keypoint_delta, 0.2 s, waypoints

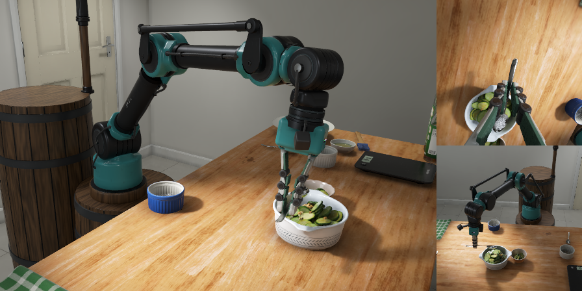R 147 374 728, -10 99 -6, -91 -7 42, 9. Camera 499, 1 34 94, 100 -4 0

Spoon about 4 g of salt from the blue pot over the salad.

R519496505484496484500498476
